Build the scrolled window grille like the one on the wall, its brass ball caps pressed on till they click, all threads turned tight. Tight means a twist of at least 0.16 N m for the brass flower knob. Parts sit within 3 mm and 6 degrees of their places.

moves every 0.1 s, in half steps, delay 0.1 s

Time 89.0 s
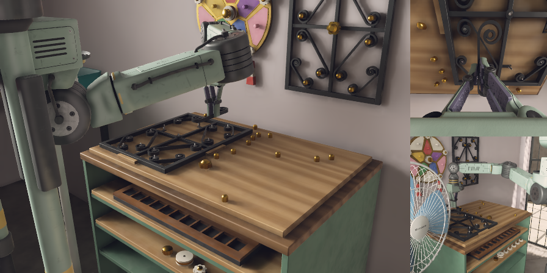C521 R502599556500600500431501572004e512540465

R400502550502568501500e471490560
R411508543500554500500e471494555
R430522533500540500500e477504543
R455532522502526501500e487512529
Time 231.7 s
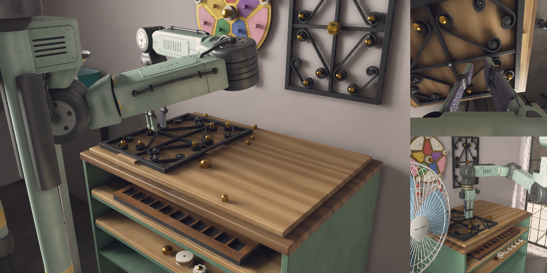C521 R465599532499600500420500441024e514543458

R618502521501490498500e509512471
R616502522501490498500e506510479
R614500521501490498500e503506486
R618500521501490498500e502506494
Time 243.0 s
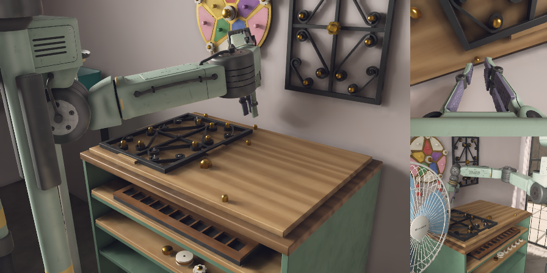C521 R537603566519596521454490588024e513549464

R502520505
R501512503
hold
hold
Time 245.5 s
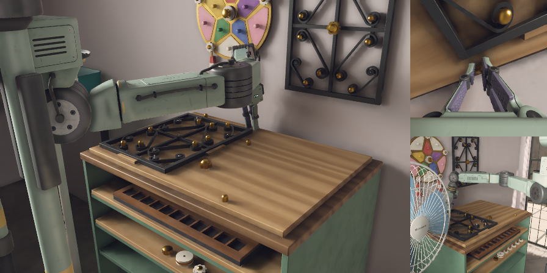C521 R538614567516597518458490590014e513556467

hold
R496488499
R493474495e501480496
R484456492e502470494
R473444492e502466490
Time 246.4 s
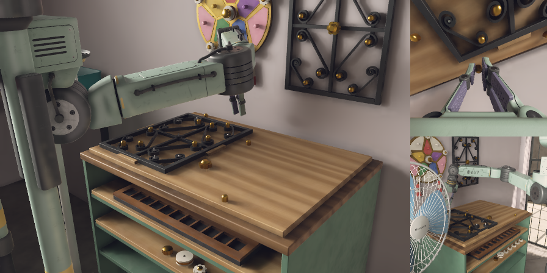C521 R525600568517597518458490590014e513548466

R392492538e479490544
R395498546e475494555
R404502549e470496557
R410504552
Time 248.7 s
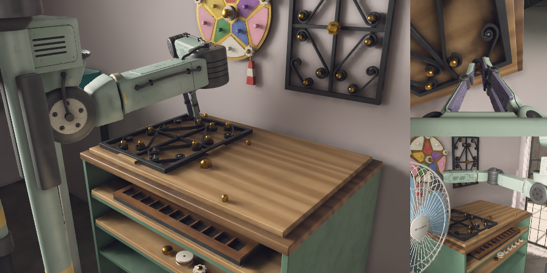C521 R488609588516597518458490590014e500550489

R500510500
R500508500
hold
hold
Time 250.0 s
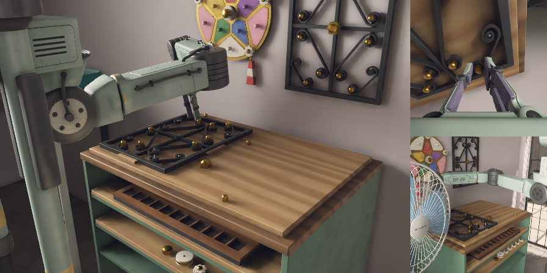C521 R488610588516597518458490590024e500551489

R497476497497500501500
R501488509488500508500
R504500523480500518500
R504506529474500522500
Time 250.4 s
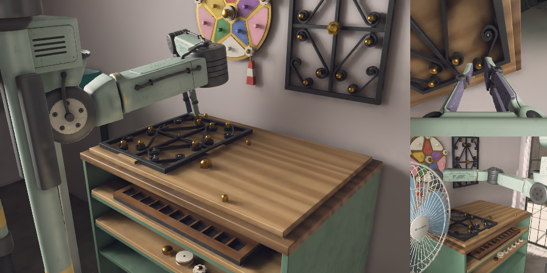C521 R488605588514598515458492591024e499549490

R502506529477500521500
R499512519487498512500
R502520507494500504500
R502526501
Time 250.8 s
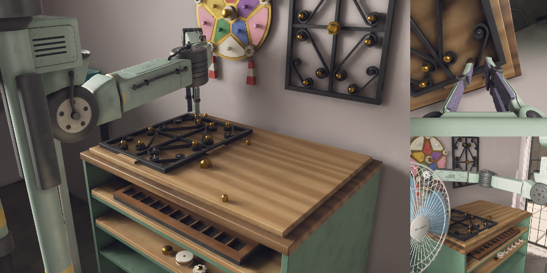C521 R488607593500600500458500591024e488552503

R502536501e503510497
R501538503
hold
hold
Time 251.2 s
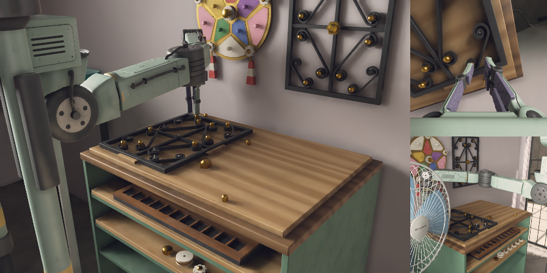C521 R488608593501600499459501591023e487552504

R501524503
R501510503504500501500
R501490503507496498500
R507472505512492492500
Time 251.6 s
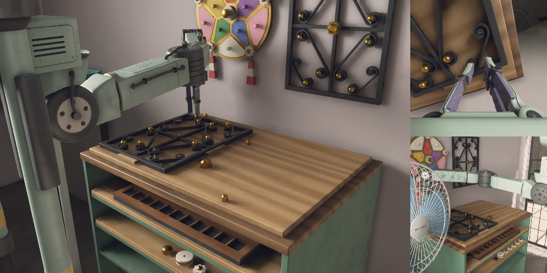C521 R488608593501600499459502591023e487552504

R522468517519488484500
R536482529523484479500
R542502535520486480500
R538512536514490486500e501500498
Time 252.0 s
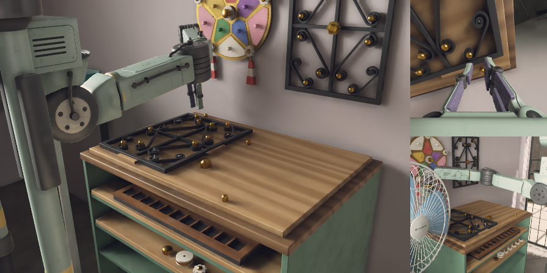C521 R492603596511599511451496587024e491549500

R523518524507494492500
R511522511503498497500
R503518503
R501510503
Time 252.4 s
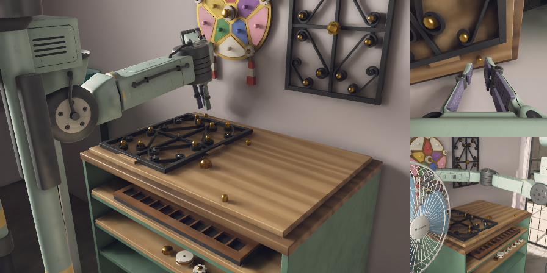C521 R498606601516597517446494584024e490550500

hold
R500502500
hold
hold
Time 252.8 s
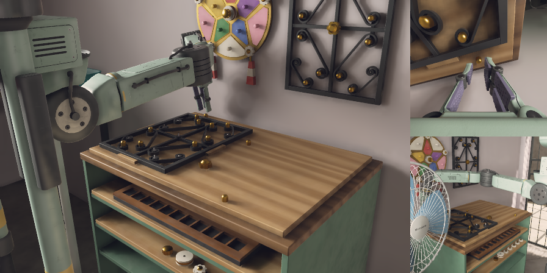C521 R498608602516597518446494584024e490551500

R503516503
R505530508
R505534508
R506526507
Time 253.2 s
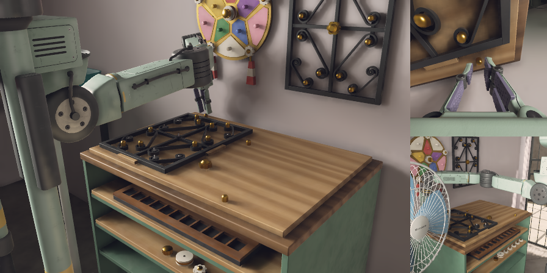C521 R499611602516597518446494584024e490553501

R504514501
hold
R500500500
hold
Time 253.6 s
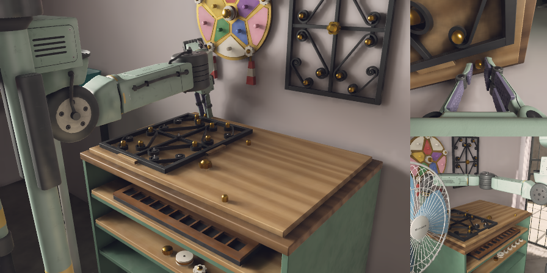C521 R499614603516597518446494584024e489555502

R500500500500500500485
hold
hold
hold
hold
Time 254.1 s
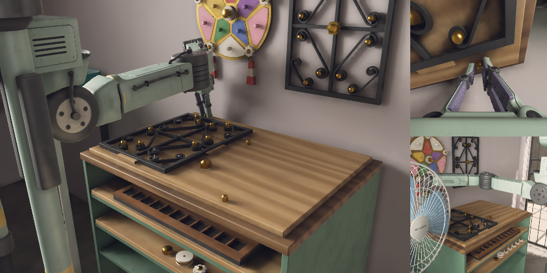C521 R499614603516597518446494584015e489555502

hold
hold
R500500500500500500492
hold
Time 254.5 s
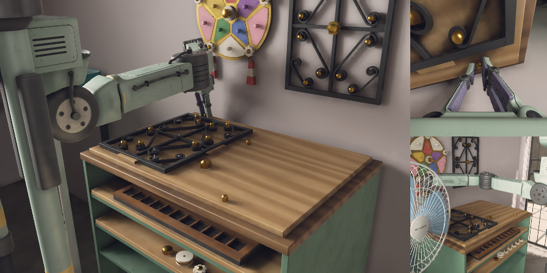C521 R499614603516597518446494584014e489555502

hold
hold
hold
R499488497
R496474494
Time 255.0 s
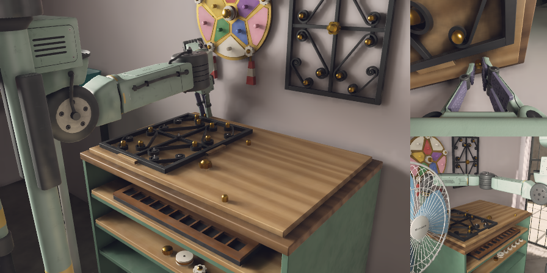C521 R499614603516597518446494584013e489555502

R486458486
R475450476e519466477
R458446459e529458462
R444452445
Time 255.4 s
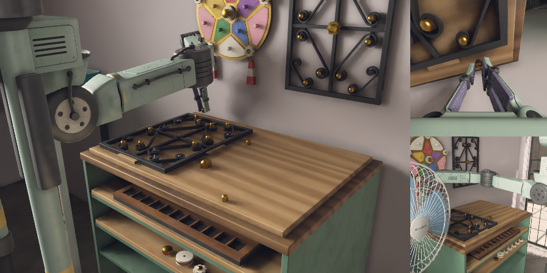C521 R496607600517597518446493584013e492550499

R429466433
R423480426e532478454
R418492422e528480459
R418498422e522484465
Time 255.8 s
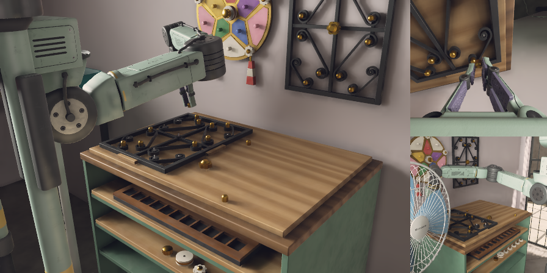C521 R483599587517597519446493584013e499544489

R422502430e516490474
R428508436e511494481
R447520454
R466534472
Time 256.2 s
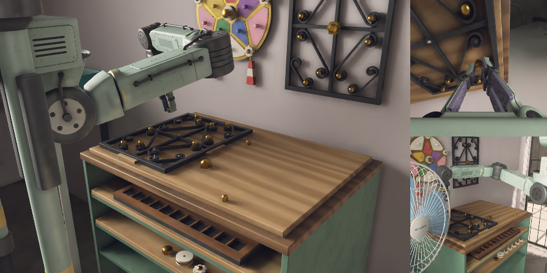C521 R467599572517597518446493584013e503541483

R486538491
R497530501
R503518503
R501512503
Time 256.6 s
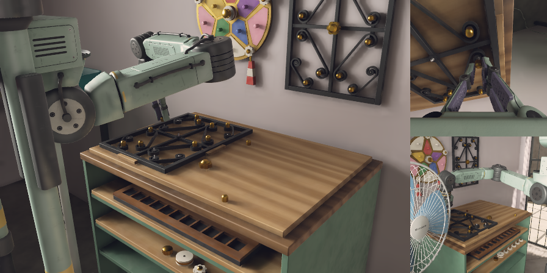C521 R463605569516597517447494584013e503545483

hold
hold
R502500501
hold
hold
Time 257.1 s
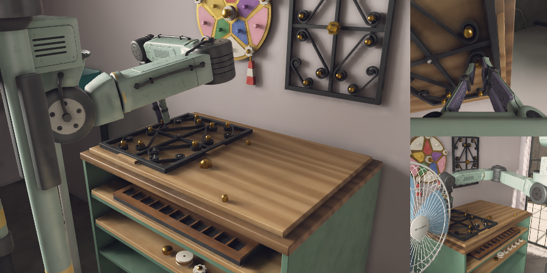C521 R463607569516597518446494584013e504546483

hold
R500502500
R502506501
R504510501
R502510501
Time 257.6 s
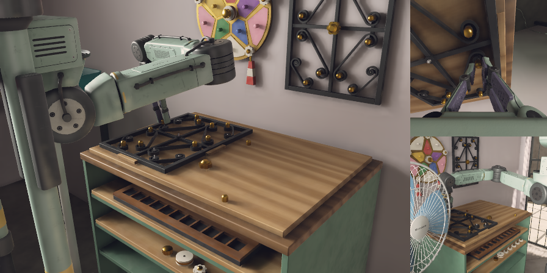C521 R463608569516597518446494584013e504546483

R500510500
R500510500
R500508500
hold
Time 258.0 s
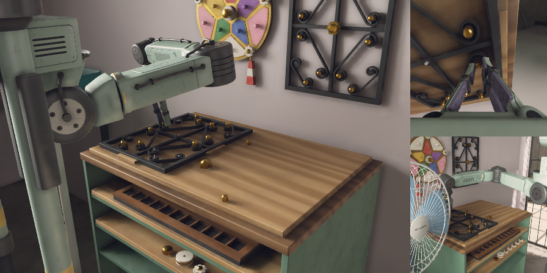C521 R464610569516597518446494584013e504547483

R500502500
hold
hold
R500502500500500500510
hold
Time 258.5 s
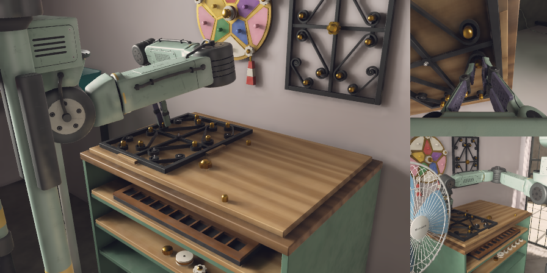C521 R464610569516597518446494584013e504548483

hold
hold
R498494499
R497486497e498486499
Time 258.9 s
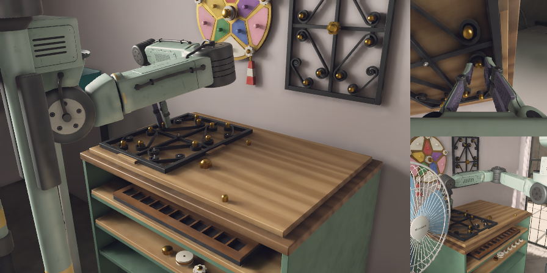C521 R464611569516597518446494584024e504548483

R497478497
R497476497
R496480500496500505500
R493492508487500512500
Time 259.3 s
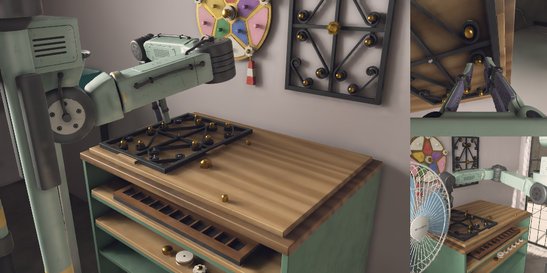C521 R463607569516597518446493584024e504545483

R491502518478500519500
R490506522474500522500
R489508517480500520500
R495514509490500509500
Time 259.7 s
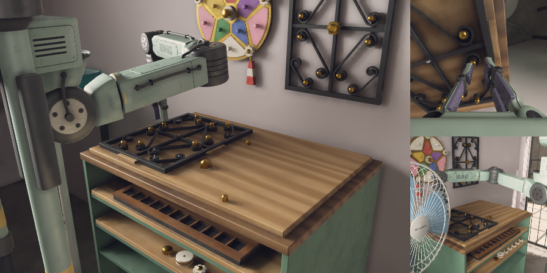C521 R461606572502600502447499585024e500548489

R499520504e495504507
R499526502
R500532500
R500534500
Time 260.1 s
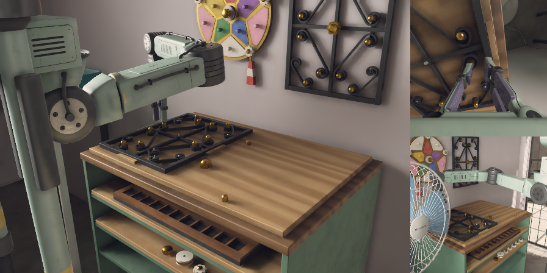C521 R460607573501600500447501585024e498549491

hold
hold
R499518502
R501502503
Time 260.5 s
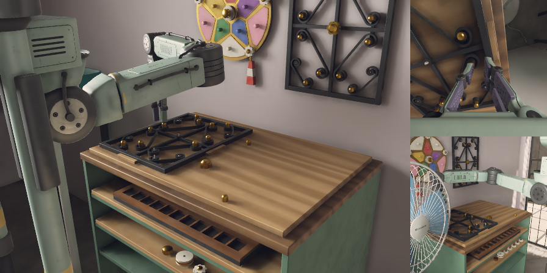C521 R461608572501600499447501585023e498549492

R510478497
R524456488
R554454469e530474456
R583470454e540480438
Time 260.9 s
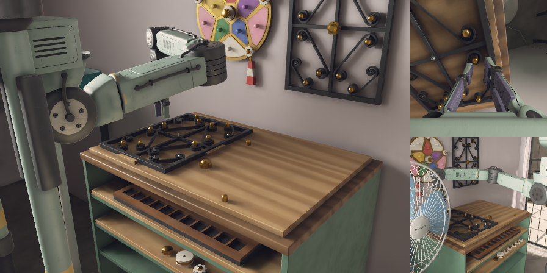C521 R464602571500600500447500585024e499548490

R604488445e545490425
R605496443e543502424
R607500444e538502422
R609500443
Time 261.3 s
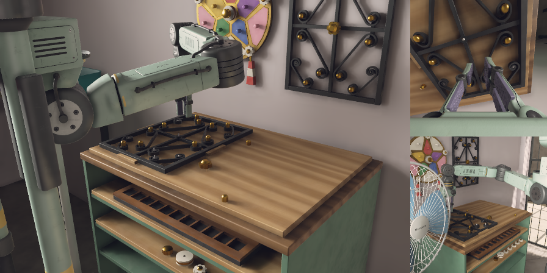C521 R485599560500600500447500585024e508545475

R609500443
R607500444e523504434
R605502441e518500436
R605502441e516502442
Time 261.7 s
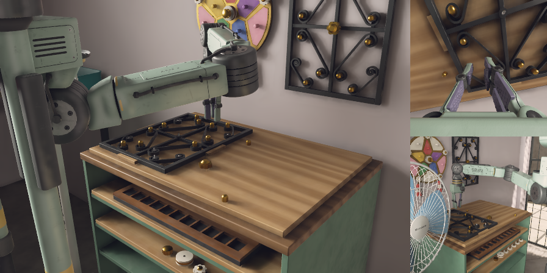C521 R508599548500600500447500585024e514547460

R600504446e511504449
R590508453e509506459
R570522462e507512471
R548534475
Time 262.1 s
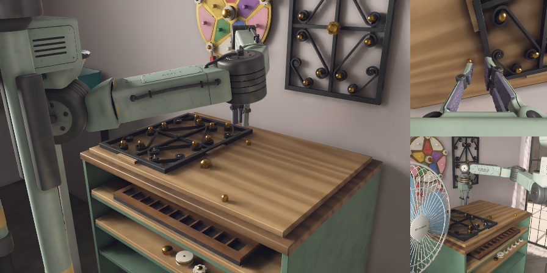C521 R528601537500600500447500585024e517548448

R523536489
R508530496
R498518499
R498510499
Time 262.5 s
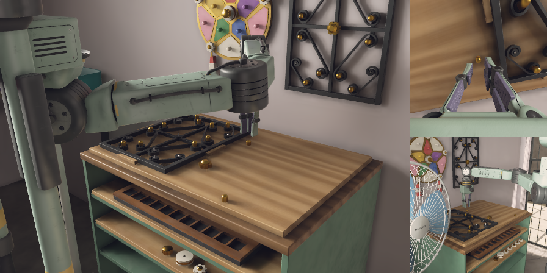C521 R532607534500600500447500585024e518551445

hold
hold
hold
R500516500
R500530500
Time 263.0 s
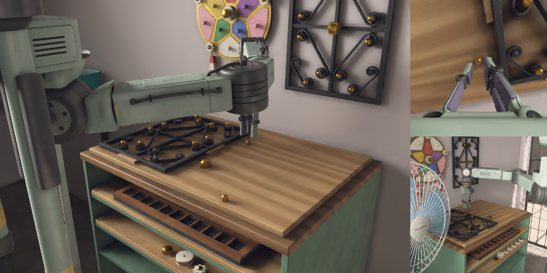C521 R532608534500600500447500585024e518552445

R500536500
R502526501
R500514500
hold
